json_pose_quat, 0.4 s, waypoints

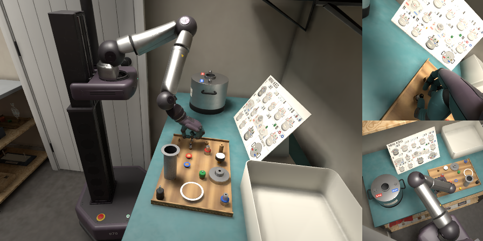R 425 -191 811, 5 0 -100, 100 -7 5, 10, tips 18 29 106, 18 65 108, 6 43 74, -10 40 66, -21 39 60. Base. Camera 285 -992 1394, 9 85 -51, 100 -8 4
{"arm": {"position": [0.425, -0.191, 0.811], "rotation": [0.019, 0.733, 0.680, 0.018], "gripper": 0.010, "thumb": [0.018, 0.029, 0.106], "index": [0.018, 0.065, 0.108], "middle": [0.006, 0.043, 0.074], "ring": [-0.010, 0.040, 0.066], "little": [-0.021, 0.039, 0.060]}, "base": [0.000, 0.000, 0.000]}

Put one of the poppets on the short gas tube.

{"arm": {"position": [0.425, -0.191, 0.810], "gripper": 0.002, "thumb": [0.018, 0.034, 0.106], "index": [0.019, 0.060, 0.108]}}
